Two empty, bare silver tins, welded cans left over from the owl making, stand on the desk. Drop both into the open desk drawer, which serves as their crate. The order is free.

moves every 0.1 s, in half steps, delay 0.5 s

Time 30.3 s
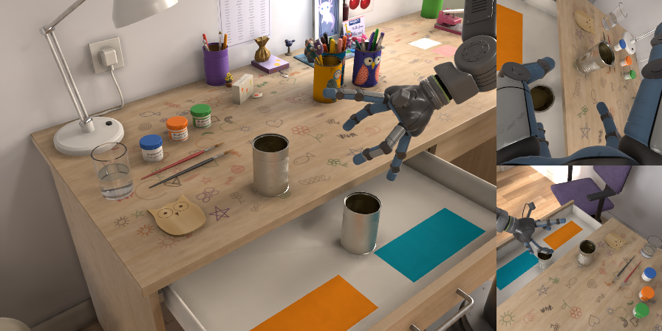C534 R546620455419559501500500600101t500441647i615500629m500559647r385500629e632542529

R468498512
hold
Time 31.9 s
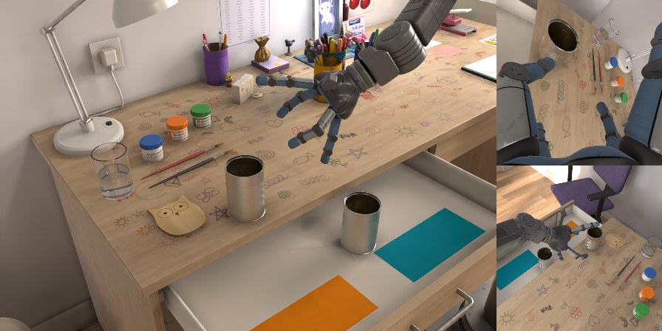C534 R518618466419557490488500599101t500441647i615500629m500559647r385500629e630548532

R447514432501498498500
R438516424499498497500
R433520421501498496500
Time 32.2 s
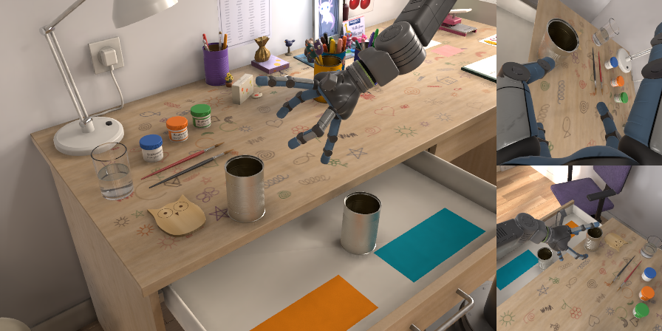C534 R518618466419557490488500599101t500441647i615500629m500559647r385500629e630548532

R431528427
R435536439t500502500m500497500
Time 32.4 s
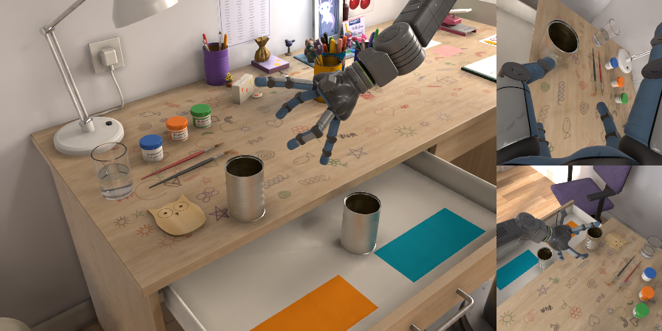C534 R517618465419557490488500599101t500441647i615500629m500559647r385500629e629549531

R446540459t500508500m500492500
R459538475t500511500m500488500
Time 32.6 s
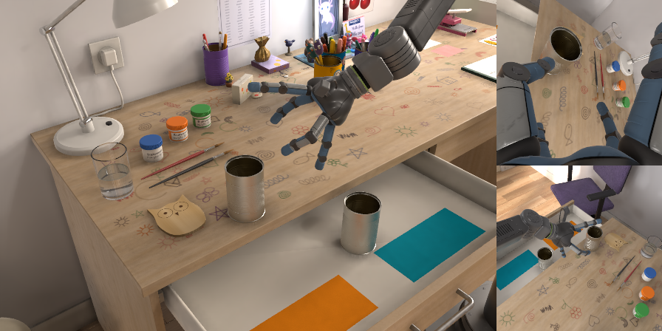C534 R514619460419558490488500599101t500441647i615500629m500559647r385500629e625550527

R473526489t500511500m500488500
R486516495t500511500m500488500
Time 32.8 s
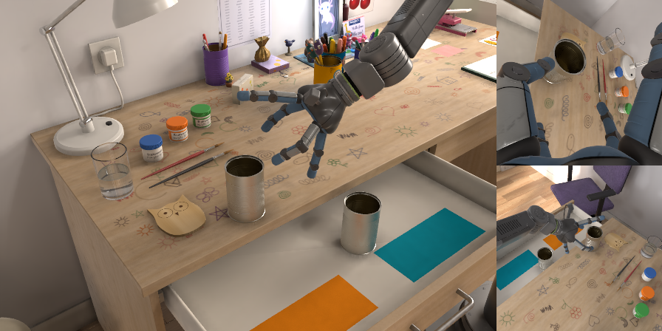C534 R509621455420559490487500599101t500441647i615500629m500559647r385500629e621553521

R494506498t500501500m500498500
Rt500506499i498500502m500492499r502500502
